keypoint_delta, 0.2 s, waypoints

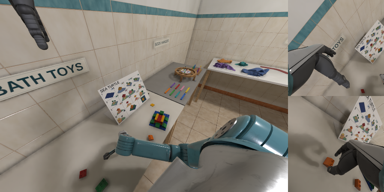R -122 591 282, 0 100 0, -28 0 96, 28, tips 15 17 125, 15 77 125, 6 43 74. L -246 36 266, 0 100 0, 63 0 -77, 96, tips 15 12 123, 21 -106 124, 4 -106 125. Base. Camera 634, 0 62 79, 100 0 0

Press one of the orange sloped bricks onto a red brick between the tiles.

R501515501498500505501500496t500502500i500498500m500500499 L500500500
